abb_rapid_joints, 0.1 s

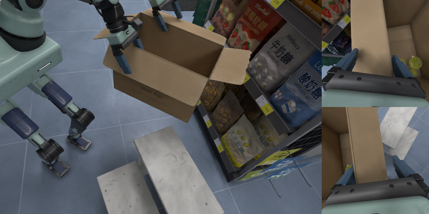R joints -43 54 21 86 105 -62 93, 325 232 782, 48 2 -88, 8 -100 3, 94. L joints 84 11 41 104 30 21 86, 319 531 801, 58 9 -81, -18 -95 -23, 94. Torso joints 193. Camera 620 -229 1259, -20 57 -80, 86 48 13
T_ROB_R: MoveAbsJ [-42.7,54.0,21.2,85.7,104.7,-61.6,92.9], vmax, fine, tool0;
T_ROB_R: g_MoveTo 94.0;
T_ROB_L: MoveAbsJ [84.0,11.4,41.2,104.4,30.4,20.7,86.0], vmax, fine, tool0;
T_ROB_L: g_MoveTo 94.0;
Set_torso [193.0];

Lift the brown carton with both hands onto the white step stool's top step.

T_ROB_R: MoveAbsJ [-40.3,49.6,21.3,84.7,107.5,-64.7,90.5], vmax, fine, tool0;
T_ROB_L: MoveAbsJ [71.4,10.8,35.3,97.8,18.3,23.7,98.9], vmax, fine, tool0;
T_ROB_L: g_MoveTo 93.7;
